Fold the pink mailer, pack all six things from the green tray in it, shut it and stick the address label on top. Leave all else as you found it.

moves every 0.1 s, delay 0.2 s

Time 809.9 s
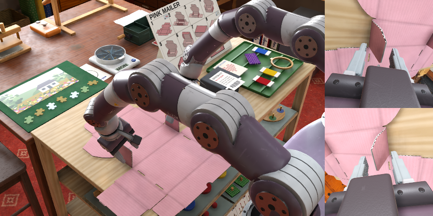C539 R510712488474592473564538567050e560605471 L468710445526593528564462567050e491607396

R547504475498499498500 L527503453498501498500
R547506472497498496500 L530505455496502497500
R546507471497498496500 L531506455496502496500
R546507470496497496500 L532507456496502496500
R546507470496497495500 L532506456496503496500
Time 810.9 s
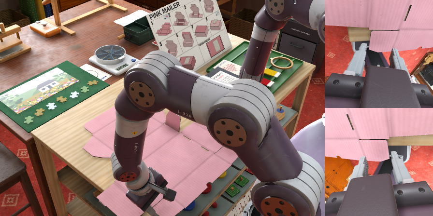C539 R554717463482592464563539567050e575597471 L494716402534592519564462567050e492597381

hold
hold
R501500499 L502501499
R504507497 L506507497
R505515495500499500500 L510515496
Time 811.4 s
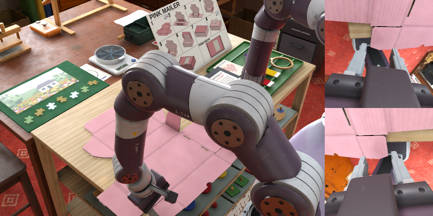C539 R554718463483592464564538567050e573597472 L495716402535592518564463567050e491597381

R502518494 L510518499500499500500
R497515494 L508515503
R495507493 L506507505
R495498494 L505498505
R497488495 L505488504
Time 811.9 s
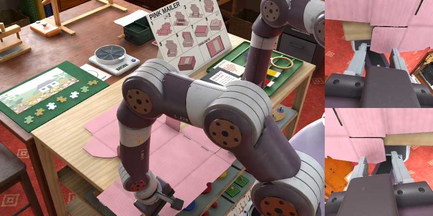C539 R555725461484592463563538568050e571604472 L499723402535592518563462568050e491603384

R498482496 L504482503
R497478494 L505478504
R494476491 L508476506
R489476487 L512477511
R484479484 L515479516
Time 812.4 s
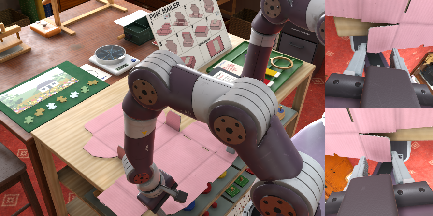C539 R553717458484592464563537568051e571595468 L500716404534592518564463568050e496595384

R477486482e496492490 L516485524e514488517
R471493482e482497483 L516493530e507495512
R469503483e488500491 L515504531e511507523
R470512484e479514488 L513513530
R475518487e478519493 L511519525
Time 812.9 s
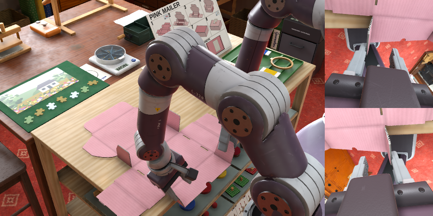C539 R543710451484592464563537568050e566590460 L507708414534592518564463568050e502589390

R480521490 L509521520
R488517493 L506517512
R495510496 L504510505
hold
R501498500 L501498499
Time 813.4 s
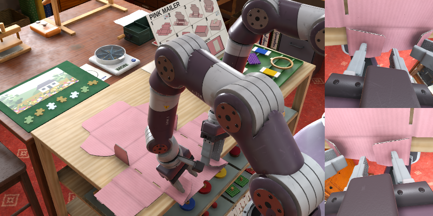C539 R531719445485592464563537568050e556600456 L513718427535592518563463568050e505599401

R504484503 L496483496
R508468507500500500500 L493467492500500501500
R508456507503500498500 L494456493497500503500
R506455503505500495500 L497455495495500504500
R503470501 L499471497496500503500
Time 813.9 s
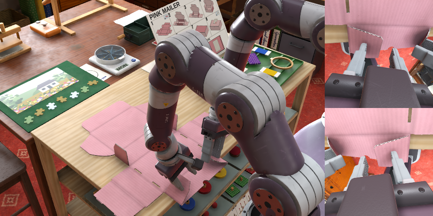C539 R533711447484592464563537568050e561589455 L511709425534592518564463568050e507589396

L499489499
hold
R500499500500500499500 L500500500
hold
hold
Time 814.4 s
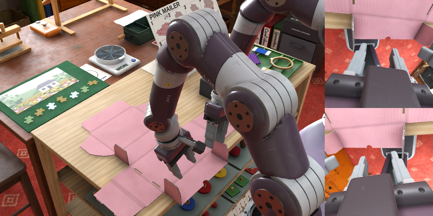C539 R533701448488594468565532569050e562582452 L510700424531594514565469569050e510583394

hold
hold
R491499509504481506539 L511500509501519505510
R481499518508463512500 L522500518503538511500
R478498523510456514500 L527500523504547513500
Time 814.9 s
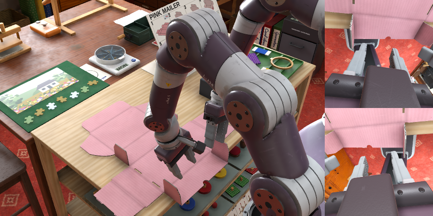C539 R534701447489594468565531569050e562582452 L510700424531594514565469569050e510582394

R478498523511456514500 L527500524504547513500
R477498522511456514500 L526500523505547513500
R476501521511455514500 L524502520505546513500
R477512520510456514500 L517510513505545515500
R478524520510459514500 L510518505506543516500
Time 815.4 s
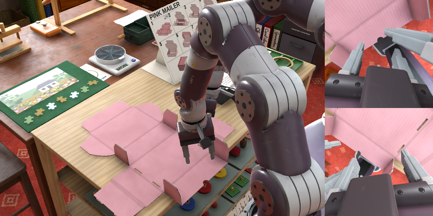C539 R521701460487596476483522596089e559587454 L524700437512599501599489491060e530582406

R481533518508467511500 L506525499506536514500
R484536514507475508500 L505528497506526511500
R489536509504486505500 L504530496505514507500
R493533505502496503500 L502529495504505505500
R497525502 L501522496
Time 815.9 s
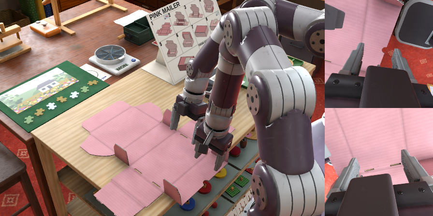C539 R511714468483596479429503571089e554601458 L528711439490599509575513435060e538589409

R500515500 L500514497
R501507499 L499506499501499500500
L499502500
hold
hold
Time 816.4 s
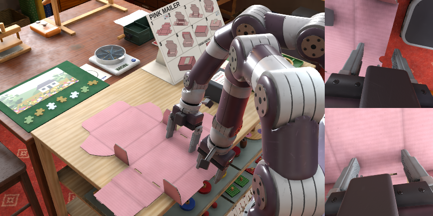C539 R509723470481596479426500568089e552610461 L529721438486598513571519433060e541600406

hold
hold
hold
L499500500
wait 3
L495504504
L491508508
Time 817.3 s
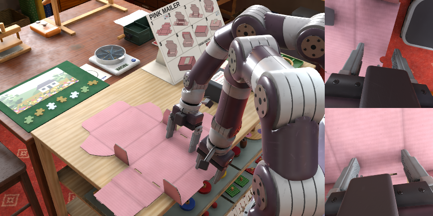C539 R509723470481596479426500568089e552610461 L528721438486598513572519433060e540600406

L490506510
L492501509
L494497506
L495494506
L496488507
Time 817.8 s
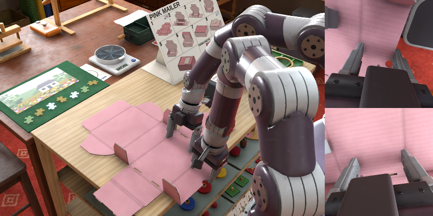C539 R509723471481596479427500568089e552611461 L525723441487598512572518433061e537603410

L496482508
L494478509
L492477511
L491478513501499500500
L489481514500499499500
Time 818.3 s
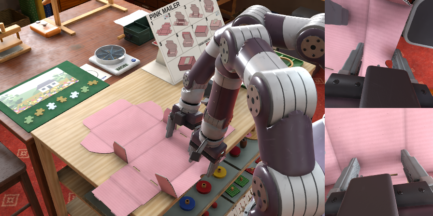C539 R509723471481596480427500568088e552611461 L523716443487598512571518432061e536595411

L487486515499499498500
L486491514497499497500
L488497511494499494500
L493502507492499491500
L497503504495500493500
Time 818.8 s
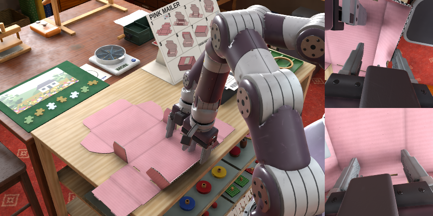C539 R509723471481596480427500568088e552610461 L518710448493600505573508432061e530591414

hold
hold
hold
L501499499500499500460
L503499498500499500460
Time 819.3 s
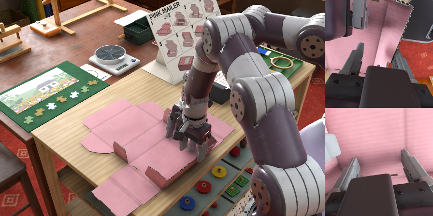C539 R509723471481596480427500568088e552610461 L517711449500600500573500431060e528594415

L502498498501500500460
L501499499501500500479
L500499500
R501504498
R498491504501501499500 L500502500
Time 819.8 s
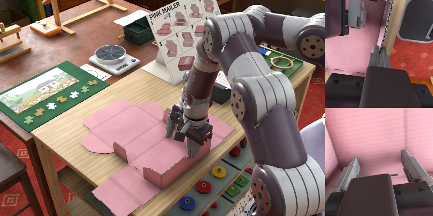C539 R509723471481596479426500568089e552610461 L518710448500600501572500431002e528593415

R495476512502501499500 L500504500
R490466520503501498500
R488466525504500497500 L501504498
R484469531505500495500
R483474535506501494500 L501504498499499500500
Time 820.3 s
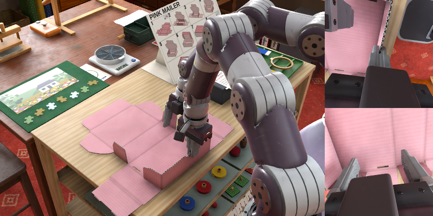C539 R506712478484597483426500568089e553604461 L518711449500600501572501431002e528593415

R489484534509501492500
R497494530510500491500
R500499517507500494500
R501500506
hold
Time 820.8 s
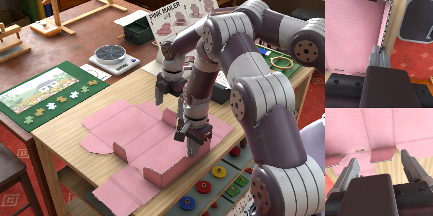C539 R501705493496600495427501568089e550607463 L518711449500600501572501431002e528593415

R501499499501500500500
hold
hold
R500518499501501498500
R500533498503501497500
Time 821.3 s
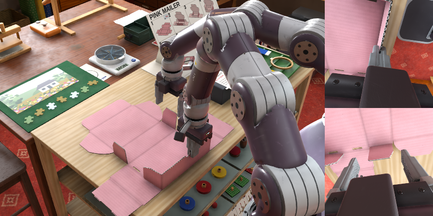C539 R501705494497600497427500568089e550608463 L518711449500600501572501431002e528593415

R501533497
R502522496
R506511494
R509502491
R509493491
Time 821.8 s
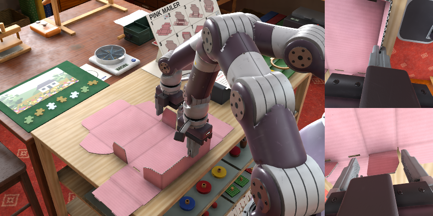C539 R502717493500600500427500569089e547617463 L518711449500600501572501431002e528593415

R510489490
R512486488
R514485486499501498500 L500504499
R517487483
R520490481
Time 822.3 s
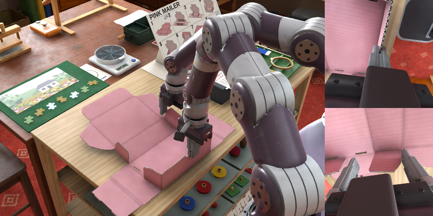C539 R506711489498600502428498569090e550606460 L518711448501600500572500430002e528593415

R521494480
R521498481
R518501483
R515504486
R510505490
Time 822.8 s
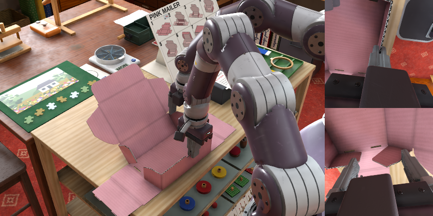C539 R514706481498600502428497569090e554596456 L518711448500600500572500430002e528594415

hold
R504505497
hold
R505506496
R512506490
R519507484
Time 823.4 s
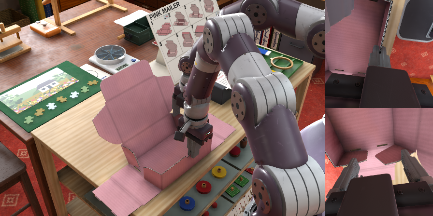C539 R516706479498600502428497569090e554595455 L518711448500600500572500430002e528594415

R517510486497501498500
R510511491
R505510496
hold
hold
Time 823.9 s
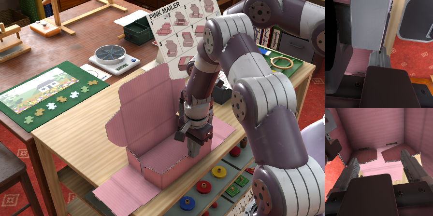C539 R521708475498600502428497570089e555593454 L518711448500600500572500430002e528594415

L499500500500500500500
hold
hold
hold
L500500500500500500500
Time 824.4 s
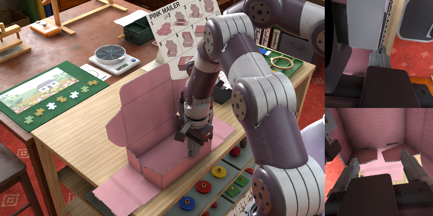C539 R521708475499600501429498570088e555593454 L518711448500600500571500430002e528594415

hold
hold
hold
L500500500500500500518
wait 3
L500496500500498500500
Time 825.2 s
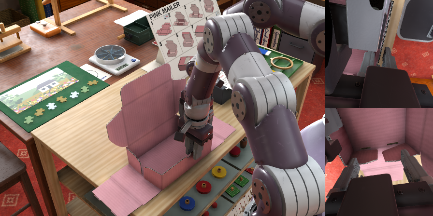C539 R521708475499600501429499570089e555593454 L518711448500600500571501429020e528593415

L499482500500497500500
L495470498500494500500
L482473490500484500500
L468484481499471500500
L456493472499460499500
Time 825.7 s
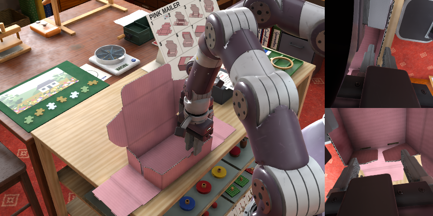C539 R521708475499600501429499570089e555593454 L517702447500600501576501435020e527586411

L449498467500454500500
L446501466500452500500
L446502465499451500500
L446502465499451500500
L446503466500454500500
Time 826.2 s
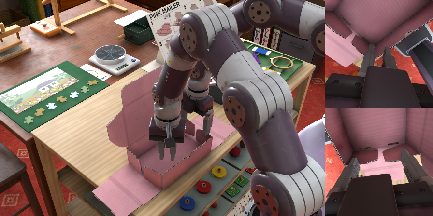C539 R521708474500600501429499570089e555593454 L492700432501600501600499505020e511584400

L448508467502461497500
L450515469505470493500
L453523471509482488500
L455529473513492485500
L456532474516497483500
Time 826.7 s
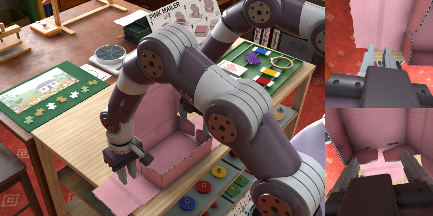C539 R521708474500600501429499570089e555593454 L465705414508599508573489568020e490593386

L460529478516499485500
L476518486511500491500
L492507495
hold
hold
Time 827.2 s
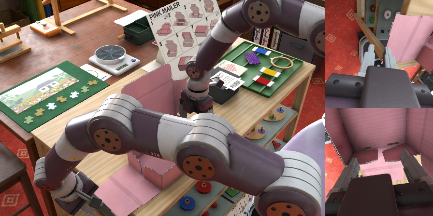C539 R521708474500600501428499570089e555593454 L447717403531590530563457564020e475616372

hold
hold
L501500501
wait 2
L502502501
L503514503502500498500
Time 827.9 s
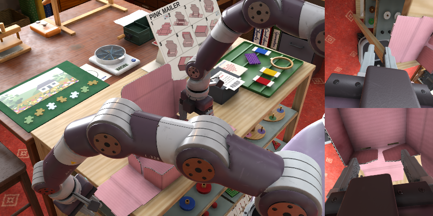C539 R521708474500600501428499570089e555593454 L447717403530591530564458564020e475616372

L504527505504500497500
L506532506503499498500
L508529507
L510518509
L510505510500500500500
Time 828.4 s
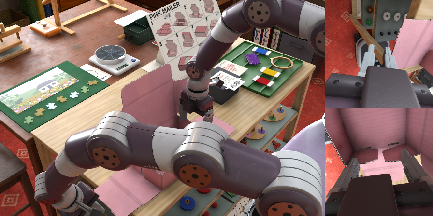C539 R521708474500600501428499570089e555593454 L449728405533588533562453563020e474627373

L506491507
L503481503
L503475503
L505472505
L508469508
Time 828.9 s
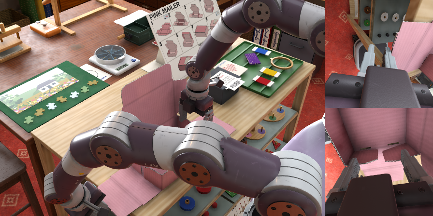C539 R521708474500600501428499570089e555593454 L452726408533588534562453563020e475622374

L511467511
L513467513498500502500
L514469514495500504500
L515471516492500507500
L516473517490500510500
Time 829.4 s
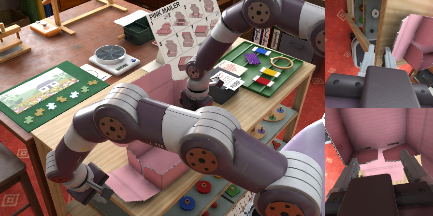C539 R521708474500600501428499570089e555593454 L456710413531590532563456564020e481604378

L517475518488500512500
L516478517488500512500
L510487512492500508500
L504495505
L500500502499500501500
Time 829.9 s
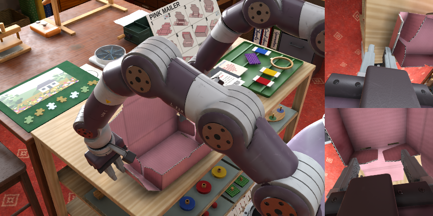C539 R521708474500600500428500570089e555593454 L464697421513598515569480570020e494589387

L500500501
hold
L501499501499500501540
L501496502497500506540
L503491505495500513536
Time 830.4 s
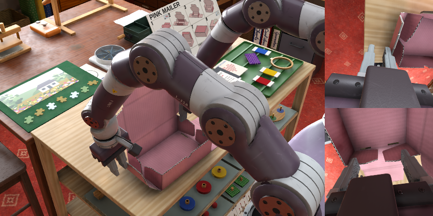C539 R521708474500600501429500570089e555593454 L464697421511599513569483570020e495589388

L508490513496500516500
L515492520498500517500
L518496525501500517500
L518498528503501517500
L516505530504502516500
